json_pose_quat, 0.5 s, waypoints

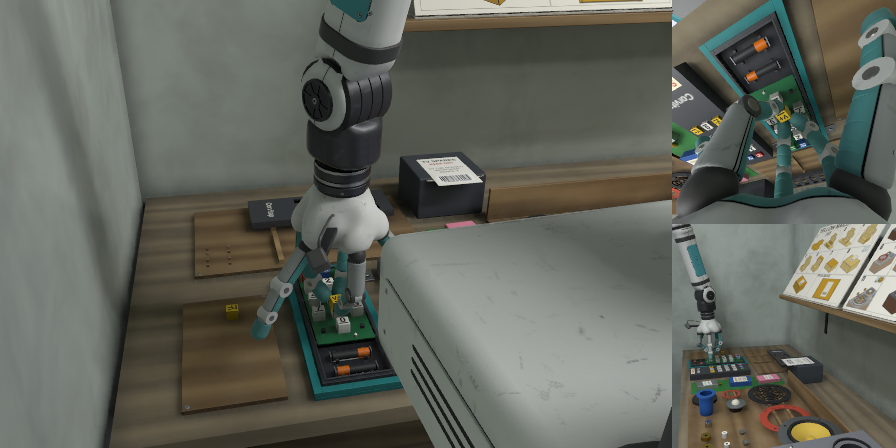R 451 165 882, 9 1 -100, 98 15 9, 15, tips 0 -16 147, 105 -34 136, 9 12 146, -8 12 147, -106 -35 135. Base. Camera -133 320 1289, 86 -23 -46, -25 -97 0
{"arm": {"position": [0.451, 0.165, 0.882], "rotation": [0.029, 0.652, 0.757, 0.034], "gripper": 0.015, "thumb": [0.000, -0.016, 0.147], "index": [0.105, -0.034, 0.136], "middle": [0.009, 0.012, 0.146], "ring": [-0.008, 0.012, 0.147], "little": [-0.106, -0.035, 0.135]}, "base": [0.000, 0.000, 0.000]}

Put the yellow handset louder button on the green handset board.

{"arm": {"position": [0.441, 0.135, 0.867], "rotation": [0.038, 0.721, 0.691, 0.035], "gripper": 0.000, "thumb": [0.000, -0.012, 0.145], "index": [0.104, -0.034, 0.136], "middle": [0.008, 0.011, 0.146], "ring": [-0.007, 0.009, 0.146], "little": [-0.107, -0.035, 0.134]}}
